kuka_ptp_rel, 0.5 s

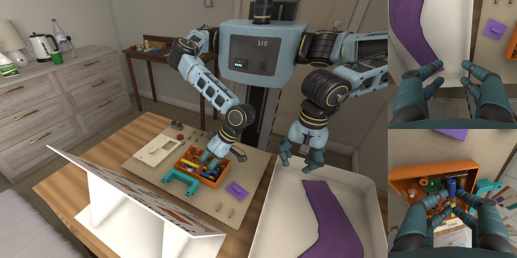R joints 94 -8 -116 70 -96 86 -98, 499 7 57, 24 -38 -89, 97 0 26, 10, tips 19 -14 131, 19 12 130, -19 7 128, -19 -7 129. L joints 121 58 -124 110 104 -80 135, 441 264 155, -3 0 -100, 0 -100 0, 32, tips 19 24 131, 19 -24 131, -19 -24 131, -19 24 131. Torso joints 631. Base. Camera 914 242 563, -67 -45 -59, -53 85 -4

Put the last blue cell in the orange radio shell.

R: PTP_REL {A1 1.35, A2 0.66, A3 0.83, A4 1.37, A5 0.61, A6 0.93, A7 0.13}
R: GRIP(12.2)
R: SET_thumb({thumb_x 0.0, thumb_y -1.6, thumb_z 0.0})
R: SET_middle({middle_x 0.0, middle_y 2.6, middle_z 0.6})
R: SET_ring({ring_x 0.0, ring_y -2.6, ring_z 0.6})
L: PTP_REL {A1 0.09, A2 0.10, A3 0.00, A4 0.20, A5 -0.04, A6 -0.03, A7 0.12}
L: GRIP(32.9)
